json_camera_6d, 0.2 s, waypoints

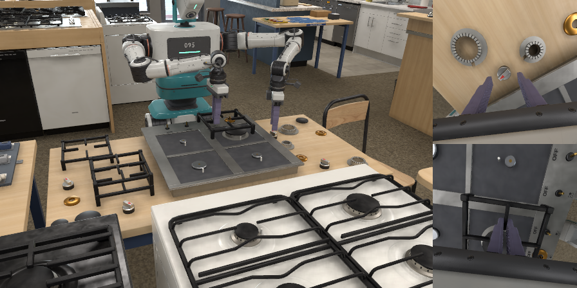R -2 -100 1556, -4 89 44, -35 -43 83, 8. L 260 -86 1667, -1 90 45, -5 44 -89, 58. Base. Camera 1529, 2 -89 -45
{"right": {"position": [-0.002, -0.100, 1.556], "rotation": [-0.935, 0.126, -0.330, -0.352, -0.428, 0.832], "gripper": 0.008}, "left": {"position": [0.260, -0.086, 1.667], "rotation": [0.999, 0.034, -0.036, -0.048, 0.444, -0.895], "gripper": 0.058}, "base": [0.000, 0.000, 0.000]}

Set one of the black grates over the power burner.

{"right": {"position": [0.034, -0.094, 1.567], "rotation": [-0.936, 0.142, -0.323, -0.352, -0.423, 0.835], "gripper": 0.000}, "left": {"position": [0.260, -0.087, 1.667], "rotation": [0.999, 0.035, -0.036, -0.048, 0.444, -0.895], "gripper": 0.058}, "base": [0.000, 0.000, 0.000]}
